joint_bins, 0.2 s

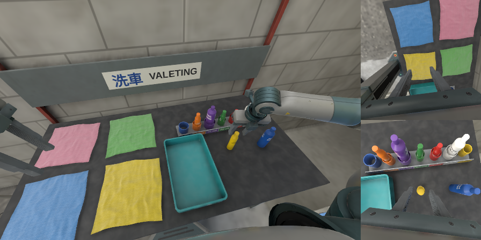R joints 67 72 -78 135 -116 84 -102, 470 -371 148, 24 -6 -97, -26 -97 0, 56. L joints 139 71 -122 139 -65 82 -26, 373 309 343, 0 -14 -99, 100 1 0, 61. Torso joints 763. Base. Head -12 48. Camera 131 -16 686, 65 -14 -74, -21 -98 0

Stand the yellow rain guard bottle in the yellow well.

126 128 127 126 125 126 127 112 128 128 128 128 128 128 128 122 128 128 128 128 128 128
